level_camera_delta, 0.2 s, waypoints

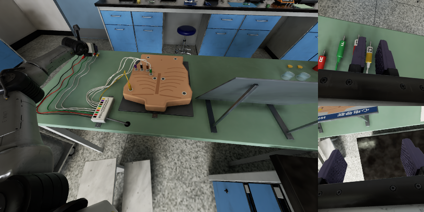R 565 30 65, 2 91 42, 100 0 -6, 94. L -443 375 728, 6 50 86, 100 0 -7, 20. Camera 429, 0 83 56, 100 0 0

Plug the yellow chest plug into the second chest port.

R500500500 L503512500500500500500
